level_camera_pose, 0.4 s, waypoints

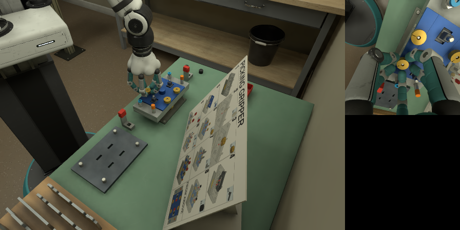R -100 549 640, 0 100 0, 48 0 -88, 29, tips 0 -23 146, 21 -7 146, 13 19 146, -14 18 146, -21 -7 146. Base. Camera 636, -1 73 68, 100 2 0
R475637410500600500548500412029t500500500i500500500m500500500r500500500l500500500 B500500500

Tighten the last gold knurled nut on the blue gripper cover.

R475637410499600500597501476030t500499501i501500501r500501501l499500501
